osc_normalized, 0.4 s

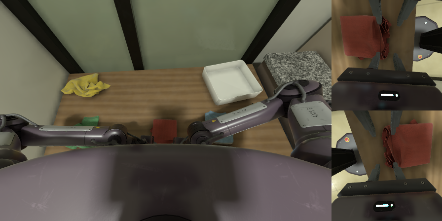R 226 -36 50, 21 21 -95, 98 -7 20, 38. L 231 59 50, 18 -24 -95, -98 6 -20, 38. Base. Head 0 64. Camera 115 1 721, 44 0 -90, 0 -100 0

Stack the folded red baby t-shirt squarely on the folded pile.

[0.064, -0.001, 0.090, 0.004, 0.162, 0.006, 0.30, 0.060, 0.000, 0.097, 0.012, 0.150, 0.010, 0.32, 0.000, 0.000, 0.000, 0.000, 0.000]
